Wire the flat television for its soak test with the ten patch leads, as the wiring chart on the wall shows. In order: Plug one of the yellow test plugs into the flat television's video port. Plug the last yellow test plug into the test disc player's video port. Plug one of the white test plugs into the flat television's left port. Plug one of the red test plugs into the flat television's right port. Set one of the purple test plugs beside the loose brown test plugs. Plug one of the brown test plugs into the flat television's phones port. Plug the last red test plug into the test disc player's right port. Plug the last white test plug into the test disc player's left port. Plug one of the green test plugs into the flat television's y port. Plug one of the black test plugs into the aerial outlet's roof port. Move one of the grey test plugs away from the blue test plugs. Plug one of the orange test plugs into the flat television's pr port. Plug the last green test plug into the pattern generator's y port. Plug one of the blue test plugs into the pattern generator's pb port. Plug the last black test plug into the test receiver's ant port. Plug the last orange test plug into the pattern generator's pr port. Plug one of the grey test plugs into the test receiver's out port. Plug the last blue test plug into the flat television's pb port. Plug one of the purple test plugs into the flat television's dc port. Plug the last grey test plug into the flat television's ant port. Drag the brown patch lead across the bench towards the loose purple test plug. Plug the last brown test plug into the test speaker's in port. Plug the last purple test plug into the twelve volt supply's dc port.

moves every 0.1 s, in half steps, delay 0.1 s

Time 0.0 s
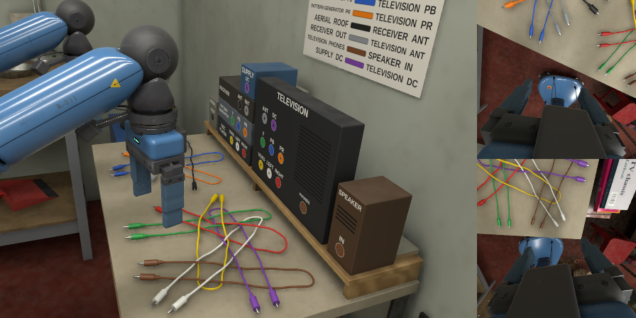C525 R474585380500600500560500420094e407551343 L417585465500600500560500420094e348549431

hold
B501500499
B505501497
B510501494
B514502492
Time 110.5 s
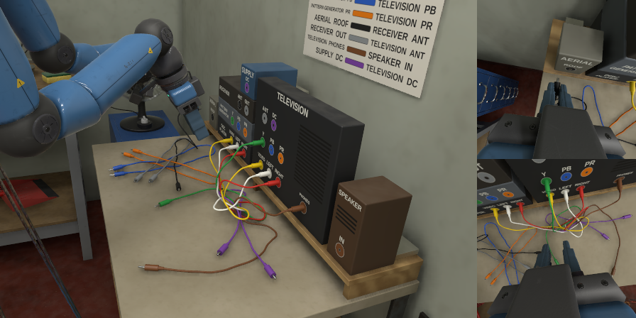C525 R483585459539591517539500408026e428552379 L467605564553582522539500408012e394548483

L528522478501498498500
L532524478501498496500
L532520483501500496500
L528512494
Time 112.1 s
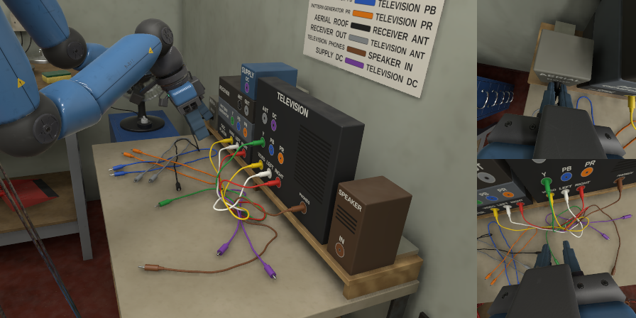C525 R483585459539591516538500408026e428552379 L479611561554581523539500408012e400546485

hold
hold
hold
L503498499500500500510
hold
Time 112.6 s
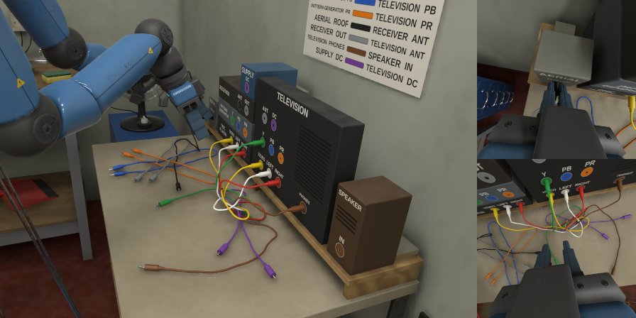C525 R483585459539591517539500408026e428552379 L479611561554581523539500408012e400546485

hold
hold
hold
hold
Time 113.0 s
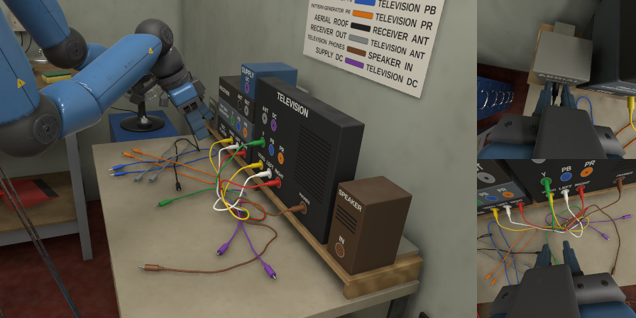C525 R483585459539591517539500408026e428552379 L480611561554581523539500408022e400546486

L491490496
L474472490
L454462474499498502504
L438464455499492504500
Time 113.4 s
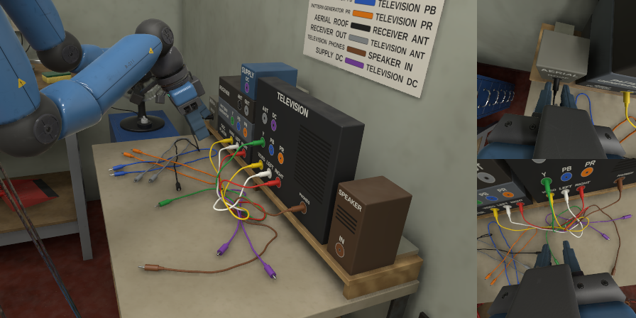C525 R483585459539591516539500408026e428552379 L476607560554581523540500408022e398547483

L436482432494484510500
L450506412488472519500
L463522400487464523500
L467528395484460524500
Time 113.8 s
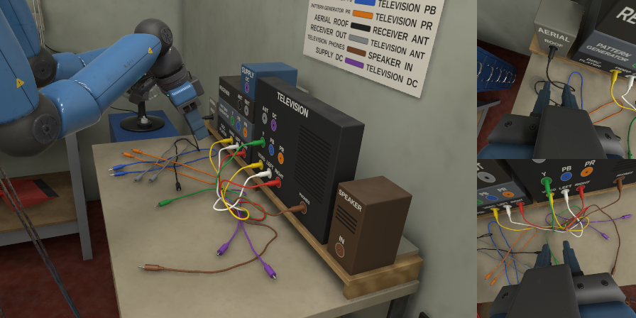C525 R483585459539591517539500408026e428552379 L464604543542587526554500416026e388553469

L468528393481460523500
L468526393479462522500
L467524391478462519500
L467524391476460519500
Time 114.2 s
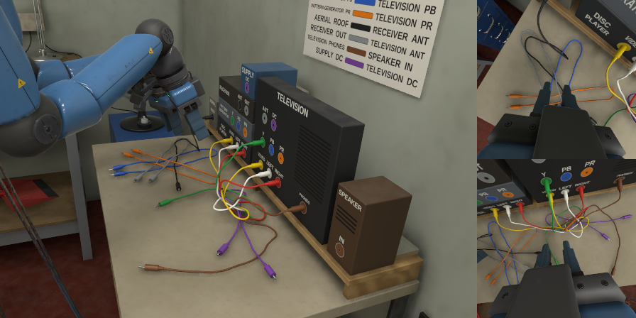C525 R483585459539591517539500408026e428552379 L457610520519596522576500435026e383556459

L470524390475460516500
L472524390475462514500
L474522400476466512500
L481516422479474509500
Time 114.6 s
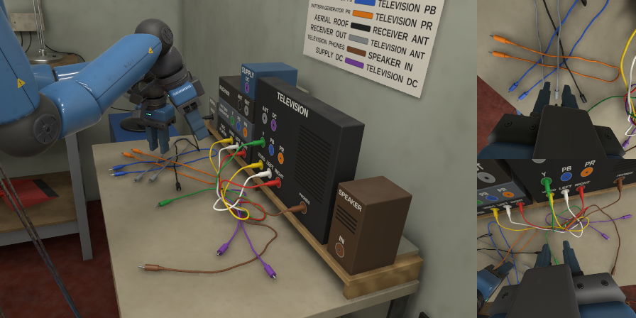C525 R483585459539591517539500408026e428552379 L450615496503600508592500460026e378556454

L487510450485484505500
L493506478493492502500
hold
L501500498
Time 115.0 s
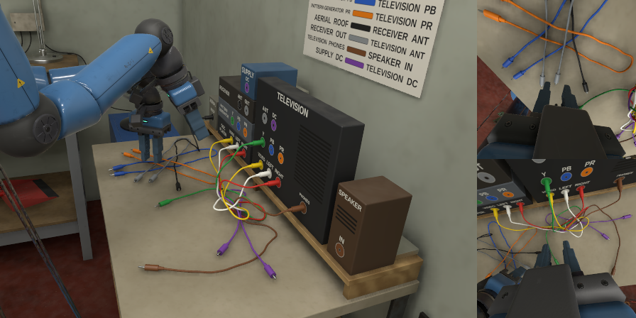C525 R483585459539591517539500408026e428552379 L448617487500600501595500470026e376556452

hold
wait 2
L500516500
L502536501
L503552499500502500500
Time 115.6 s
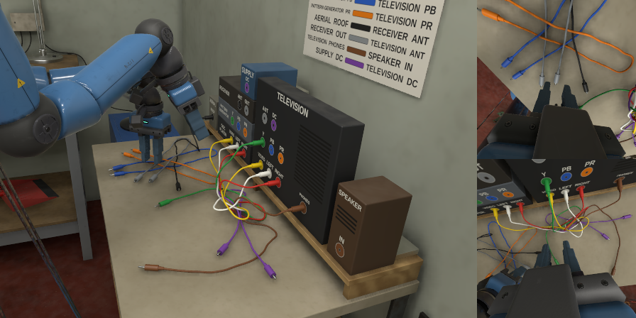C525 R483585459539591517539500408026e428552379 L448619487500600500595500470026e376556452

L503556499
L501548498
L498534499
L498518499
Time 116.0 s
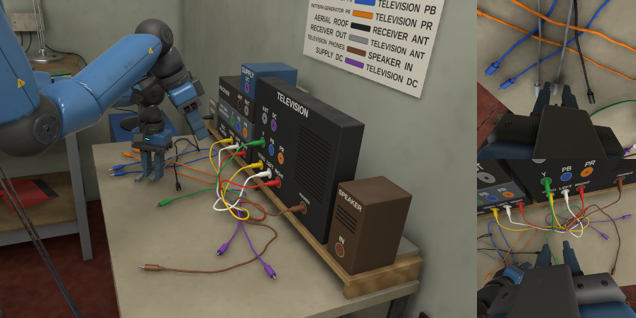C525 R483585459539591517539500408026e428552379 L448630487500600500595500469026e378556453

L500504500500500500474
hold
hold
hold
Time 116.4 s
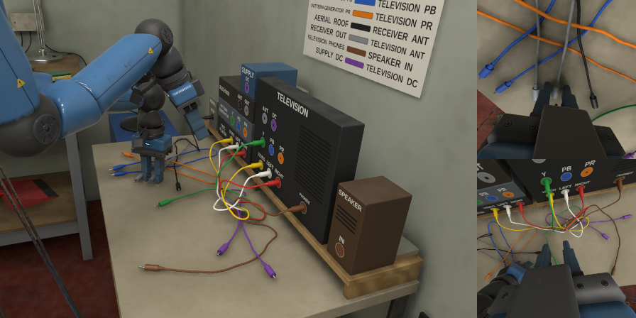C525 R483585459539591517539500408026e428552379 L448632487500600500595501469026e378556453

hold
hold
L498496499
L497474501
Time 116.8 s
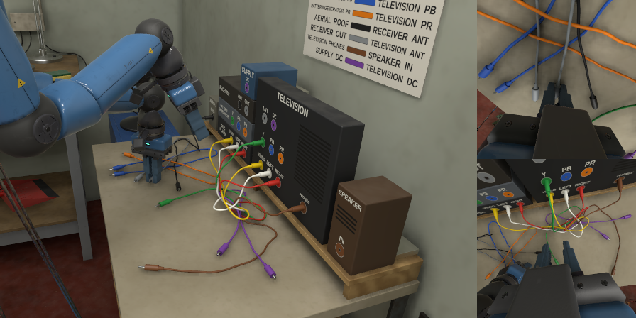C525 R483585459539591517539500408026e428552379 L448632487500600500595500469012e378556453

L492450503500502500500
L473436513500510500500
L451434526500516500500
L432442536500522500500
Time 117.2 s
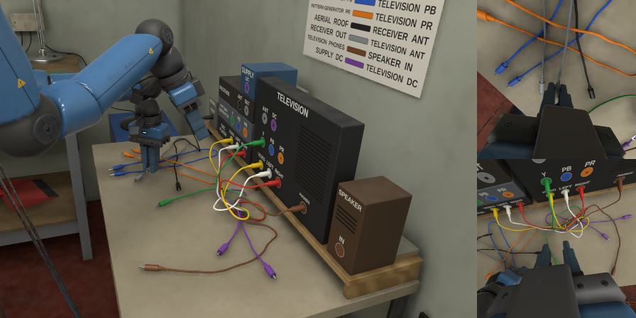C525 R483585459539591517539500408026e428552379 L446623489500600500594500466011e375556452

L421454544500526500500
L415464553499528502500
L416470558501530503500
L420476563501530503500
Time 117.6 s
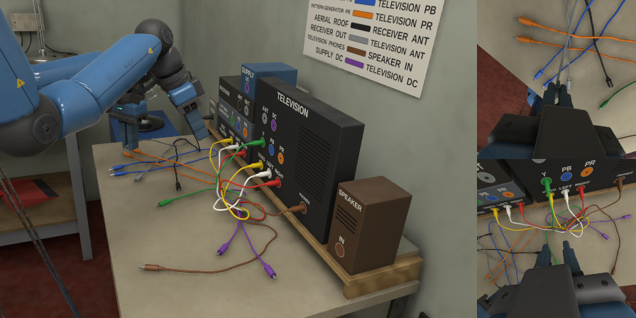C525 R483585459539591517539500408026e428552379 L429612498501600499586499449011e368556446

L423482571501530503500
L426490576502530501500
L430498582502532501500
L437512585501538503500
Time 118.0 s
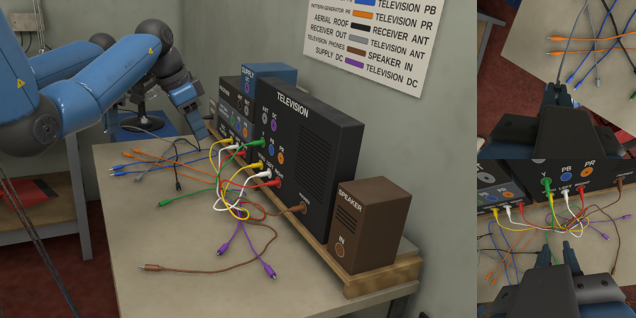C525 R483585459539591517539500408026e428552379 L412608513501600500572499431011e370556445

L447526587501544503500
L461544579502544501500
L475562565502538501500
L490572537502522501500
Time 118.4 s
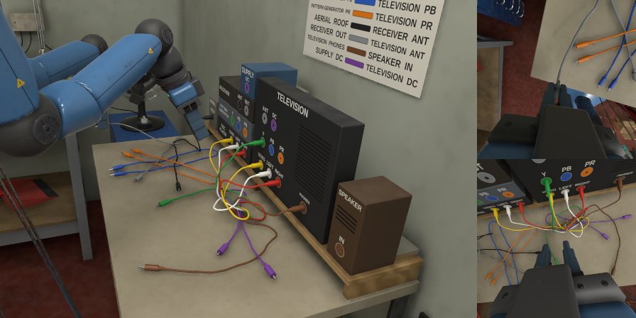C525 R483585459539591517539500408026e428552379 L401614531500600499548499412011e375556455

L501572513502508501500
L504562501
L503546499500500500516
L500524500
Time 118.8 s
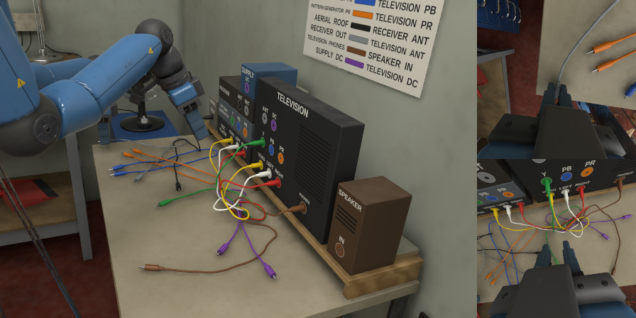C525 R483585459539591517539500408026e428552379 L400629536500600500539500408011e377556461

hold
hold
hold
L501500498
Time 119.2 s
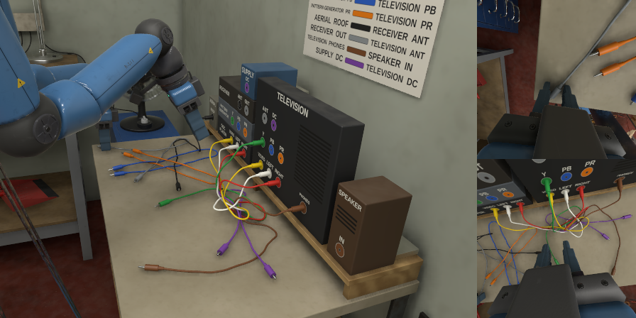C525 R483585459539591517539500408026e428552379 L400632536500600500539500408027e377556462

L501496498
L500474500
L502454501501494498500
L514456497503472497500
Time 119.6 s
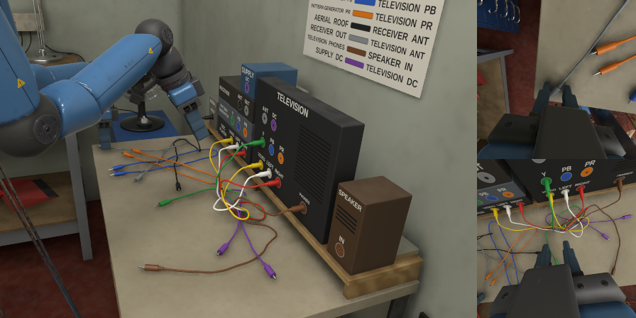C525 R483585459539591517539500408026e428552379 L400630536500600500539500408027e377556461

L526470495505450493500
L530482494505438491500
L530490494505434491500
L532494495507434492500
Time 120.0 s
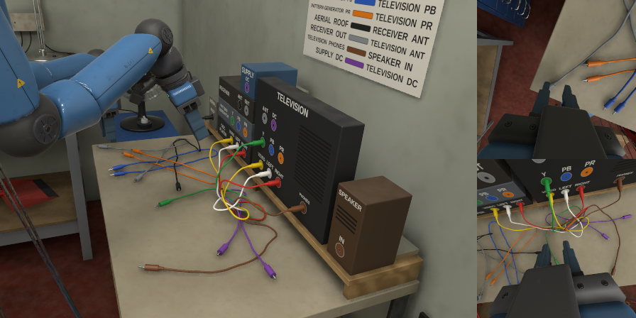C525 R483585459539591517539500408026e428552379 L405622535504600504567500426027e376556458

L529494496508434495500
L529494498510434495500
L529494496510434495500
L527494496511434498500
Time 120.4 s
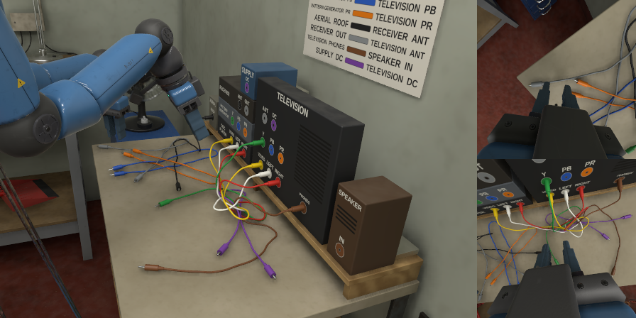C525 R483585459539591517539500408026e428552379 L411621534504599513595500467027e375556455

L526494495511434500500
L526492495511434500500
L527492496511434500500
L526494495510434502500
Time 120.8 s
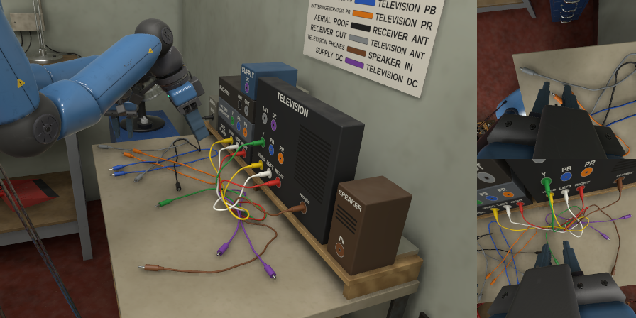C525 R483585459539591517539500408026e428552379 L417620533496598521598501518027e376556454

L524494492509434504500
L524492492509434505500
L523492492508436507500
L520494493506448507500
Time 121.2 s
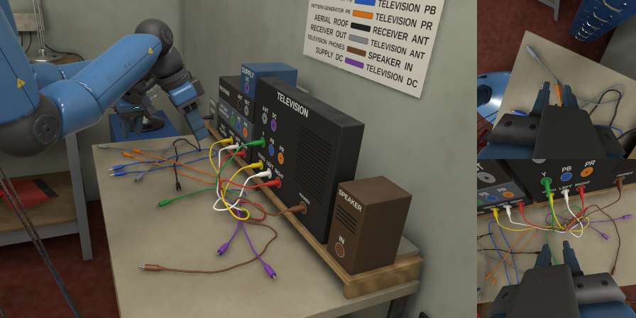C525 R483585459539591517539500408026e428552379 L423618532481595523578500563027e381556459

L513496494503462503500
L506498496502480501500
L501498498
L500498500500500500500
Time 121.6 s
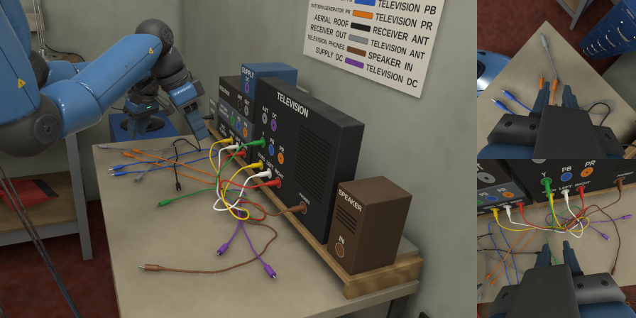C525 R483585459539591517539500408026e428552379 L426617531472594519556500583027e386555463

hold
hold
R489500479500502500500 L500514500505500508500
R477500453500504500500 L500532500511500517500
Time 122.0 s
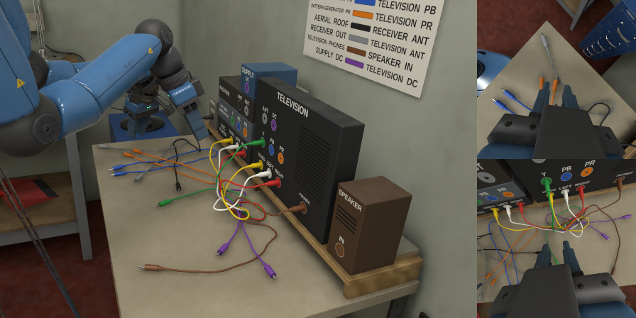C525 R483585459539591517539500408026e428552379 L426617530472594519556500583027e386555463

R469500430500508500500 L501542498514500520500
R462498415500510500500 L501546498515498521500
R459500407500510500500 L501542498511498515500
R459500407498510499500 L501530498505500508500
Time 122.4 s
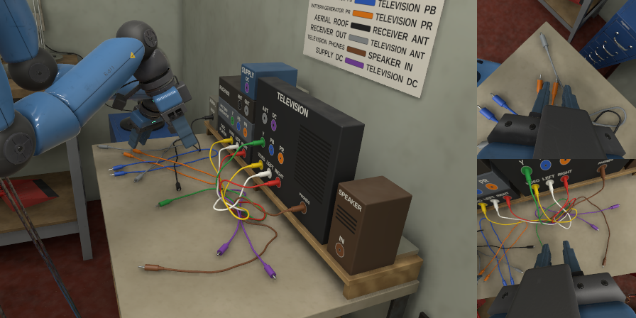C525 R477585445540591515534501406026e423555366 L426626531458586528555500584027e391553466

R458500409498510499500 L500516500
R458500409500510500500 L502504501500500500473
R460500410500510500500
R460502410500510500500
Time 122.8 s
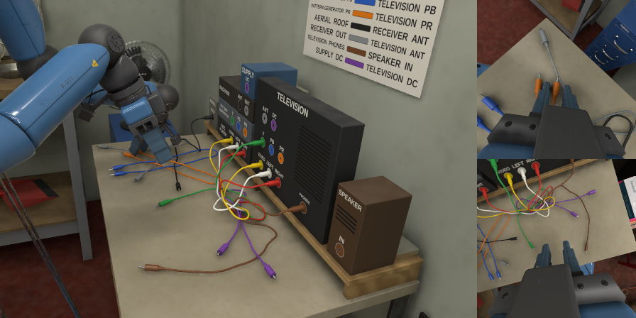C525 R467585425541590512527500404026e414556347 L426630530454584530555500584027e394553467

R458502409500510500500
R459500407498510499500
R460500410497510501500
R460500414499508502500
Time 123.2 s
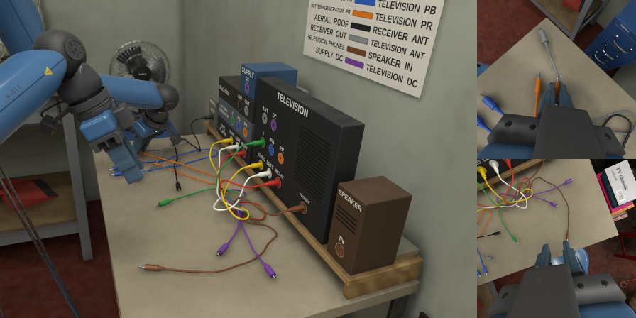C525 R458585404542590509519500402026e407552326 L427630530455584529555500584011e394553467

R469500430500506500500
R478500451500506500500 L500496500
R489500474 L501476498494502489500
L504454495488506480500
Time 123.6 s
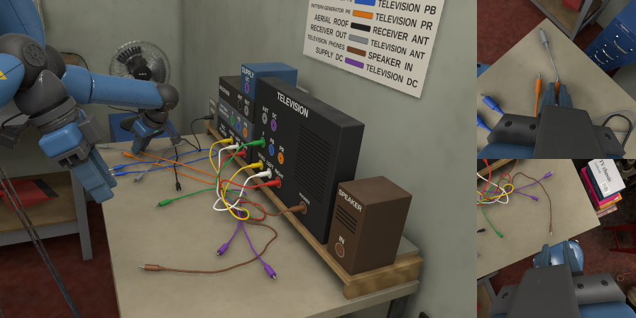C525 R451585389542591506514500401026e403544310 L427630530455584530555500584011e394553467

L519442479488520482500
L539440459490534487500
L557450441495546496500
L569462432501556503500
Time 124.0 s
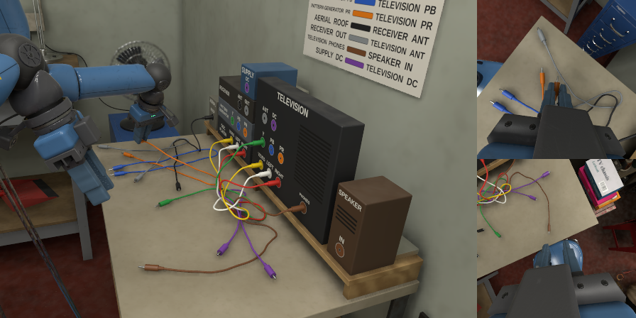C525 R451585388542591506514500401026e403544309 L431618526470591527566499575011e386555461

L572468429503560503500
L573470427505558504500
L573470427506558502500
L573470427506558502500
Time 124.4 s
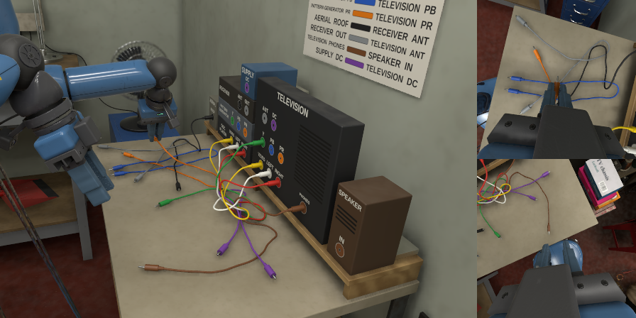C525 R451585388542591506514500401026e403544309 L447611510483590540592500540011e383556455

L573470427506558502500
L576468426506560500500
L578468425504560500500
L576470424504558500500
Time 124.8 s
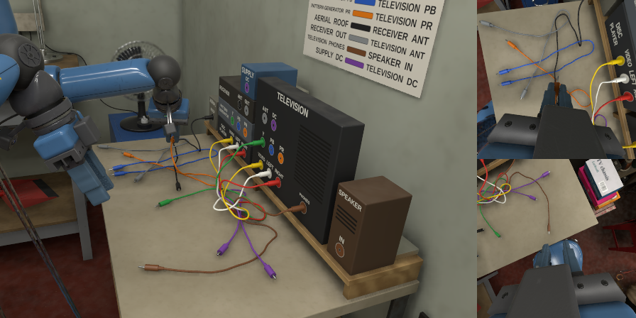C525 R451585388542591506514500401026e403544309 L463604494502587548600500496011e383556453

L576470424505558498500
L574468424506560496500
L575468422504560495500
L576468420504558495500
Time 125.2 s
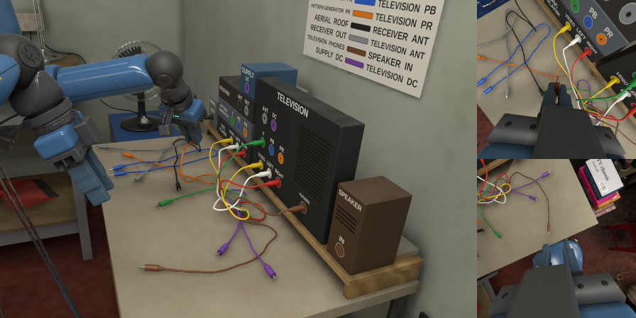C525 R451585388542591506514500401026e403544309 L479597478524585546588500453011e386556451

L576468420504558495500
L577470423504558495500
L580474430502554494500
L581482445502546494500
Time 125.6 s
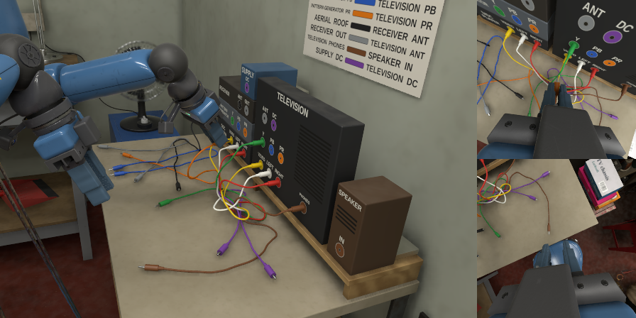C525 R451585388542591506514500401026e403544309 L496590460545583534560500420011e391555449

L570494473501530496500
L554504499
L529506509498504499500
hold
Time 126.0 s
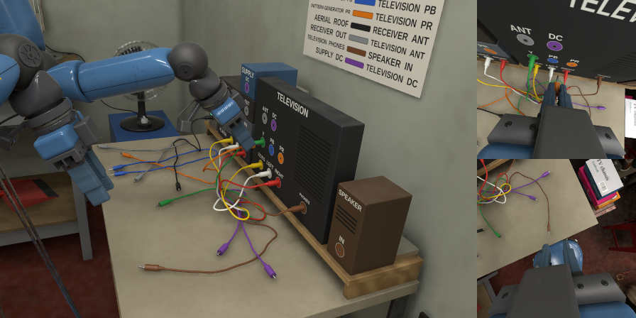C525 R451585388542591506514500401026e403544309 L512588453554581523539500408011e401552448

L499500502500500500500
hold
hold
hold
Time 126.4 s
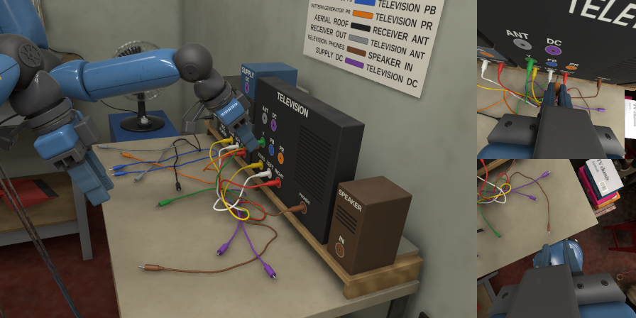C525 R451585388542591506514500401026e403544309 L513589454554581522539500408011e402552449

L513510490
L526518482500502500500
R500500500 L531522480
L531522480500502500500
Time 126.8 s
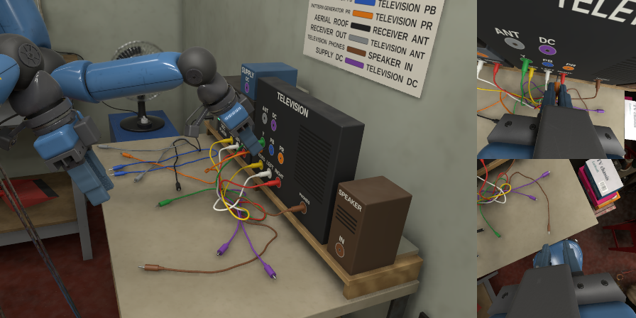C525 R451585388542591506514500401026e403544309 L515591452554581522538500408011e405551448

L528514489
L523504500500502500500
L519500505
L519500507
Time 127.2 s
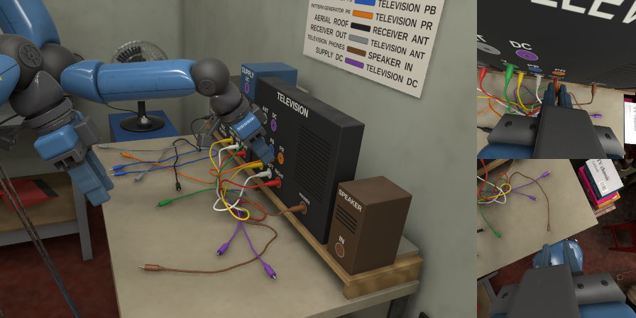C525 R451585388542591506514500401026e403544309 L522594449554581522537500407011e411548447

L519498507
L522498510
L525498512
L529496513501500496500
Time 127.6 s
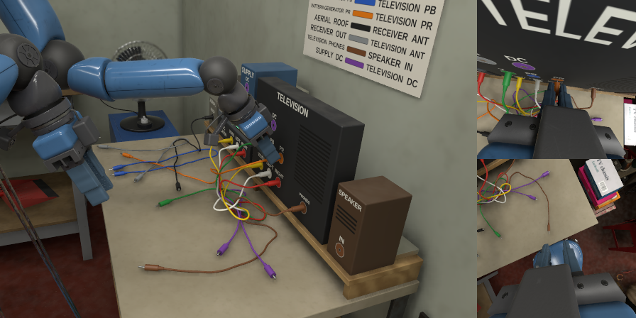C525 R450585388542591506514500401026e403544309 L525594451553582521537500407011e414547447

L526496510
L521496508
L513498505
L506498502500500494500
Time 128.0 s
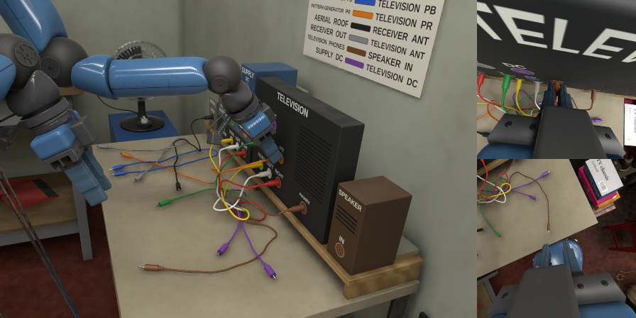C525 R450585387542590506514500401026e403544309 L526594451552582521537501407011e416546447

L504500501
hold
L506498502501500498500
hold
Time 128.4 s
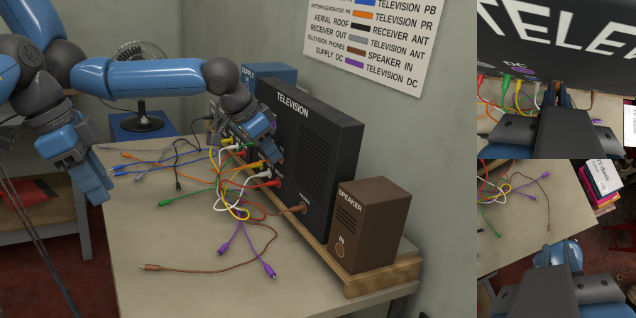C525 R451585388542591506514500401026e403544309 L526594451554581521537500407011e415547447

hold
L506498502501500498511
hold
hold
hold
